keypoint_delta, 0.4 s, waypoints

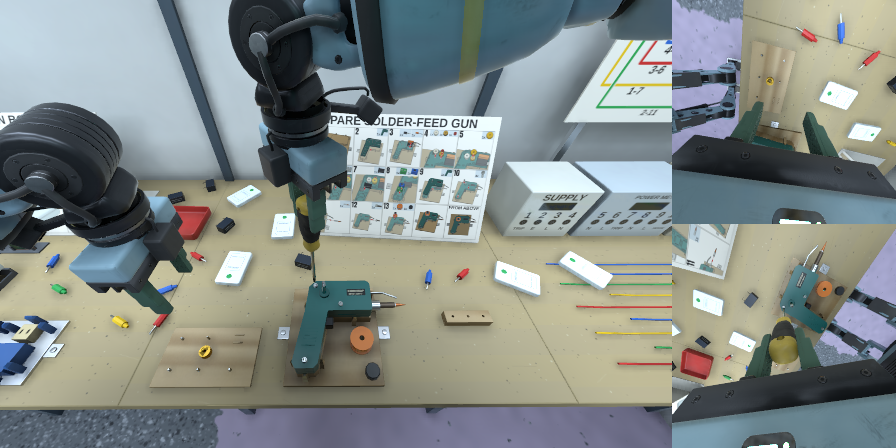R -39 245 263, 1 100 1, 61 0 -79, 31. L -236 321 196, 0 100 -1, 0 1 100, 57. Base. Head 0 45. Camera 498, 0 71 71, 100 0 0

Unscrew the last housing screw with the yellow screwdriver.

R500503500519500475482500523 L500500500 B500500500 E500499
